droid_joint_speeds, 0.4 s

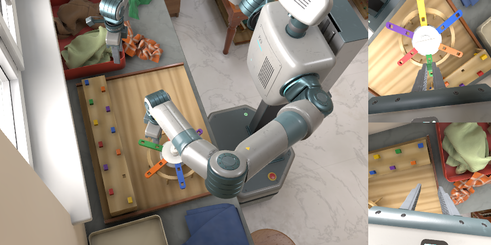R joints 114 44 -118 101 -75 76 73, 612 -274 223, 0 0 -100, -36 -93 0, 52. L joints 108 28 -113 111 100 -71 45, 551 106 182, 0 0 -100, 55 83 0, 15. Torso joints 654. Base. Camera 717 677 1465, -20 -42 -89, -95 29 7

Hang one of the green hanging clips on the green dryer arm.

[0.00, 0.00, 0.00, 0.00, 0.00, 0.00, 0.00, 0.60, -0.04, -0.01, -0.02, 0.01, -0.05, 0.03, 0.02, 1.00, 0.000, 0.000, 0.000, 0.000]
